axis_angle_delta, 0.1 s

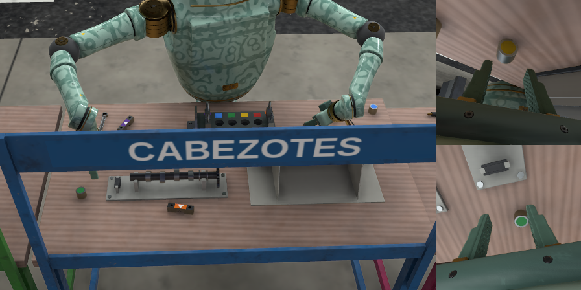R 430 -535 111, -1 2 -100, 96 -28 -2, 48. L 398 217 62, -61 -23 -76, 34 -94 1, 44. Base. Camera 1639 -571 1359, -67 24 -70, 32 95 1

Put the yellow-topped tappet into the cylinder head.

right position: 0.1 -3.8 -2.9; rotation: -0.36 -0.20 -0.91 2.3
left position: 0.0 -0.1 0.0; rotation: 0.18 -0.71 0.68 0.1
base: 0.0 0.0 0.0
